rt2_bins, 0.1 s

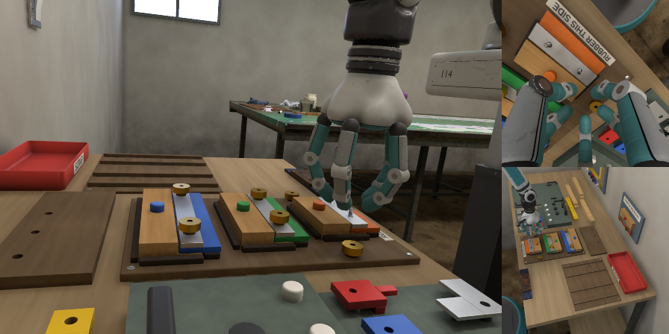R 432 138 64, 0 0 -100, 19 98 0, 38, tips 0 -31 146, 24 -8 146, 15 20 146, -15 20 146, -25 -8 146. Base. Camera 672 543 195, -24 -94 -23, -97 23 8

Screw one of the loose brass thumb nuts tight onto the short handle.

0 129 130 128 128 128 140 207 128 130 127 124 129 126 125 125 126 131 124 126 132 129 126 128 128 128
